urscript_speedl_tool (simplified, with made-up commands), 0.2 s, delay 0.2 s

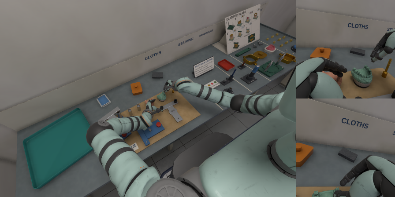R 55 722 596, -47 88 1, 1 0 100, 5, tips 13 27 104, 13 52 105, 6 37 62. L 3 745 488, 67 61 42, 53 -1 -85, 79, tips 13 5 105, 20 -87 105, 6 -87 106. Base. Camera 827, -6 80 59, 100 8 0

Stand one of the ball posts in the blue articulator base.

right: speedl(in_tool([0.000, 0.000, 0.000, 0.00, 0.00, 0.00]), a=5)
right: rq_move(240)
right: set_thumb([0.000, 0.000, 0.000])
right: set_index([0.000, 0.000, 0.000])
right: set_middle([0.000, 0.000, 0.000])
left: speedl(in_tool([-0.026, -0.033, -0.056, 0.54, 0.00, -0.41]), a=5)
left: rq_move(116)
left: set_thumb([0.001, -0.047, 0.001])
left: set_index([0.000, 0.040, 0.002])
left: set_middle([0.000, 0.042, 0.000])
set_base([0.000, 0.000, 0.00])
